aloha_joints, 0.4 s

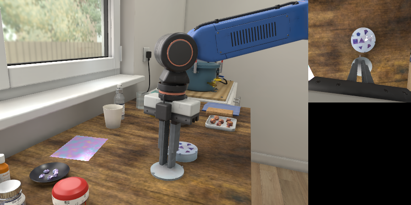R joints -77 19 86 0 74 -45, 434 631 18, 0 1 -100, -85 -53 0, 13. Camera -45 887 314, 88 -39 -26, -40 -92 4
[-1.343, 0.330, 1.498, 0.003, 1.300, -0.787, 0.10]

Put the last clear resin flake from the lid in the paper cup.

[-1.340, 0.326, 1.507, 0.011, 1.286, -0.793, 0.09]
